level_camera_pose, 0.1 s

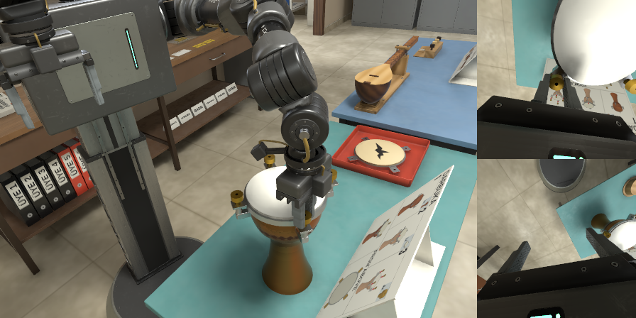R -330 235 539, 0 100 0, 80 0 60, 110. L 81 469 469, 1 100 0, 64 0 77, 25. Base. Camera 780, -6 57 82, 100 10 0
R417559385500600500580500560110 L520617367501600500564500577025 B500500500

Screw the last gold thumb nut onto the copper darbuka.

L520617367500600500594500535020
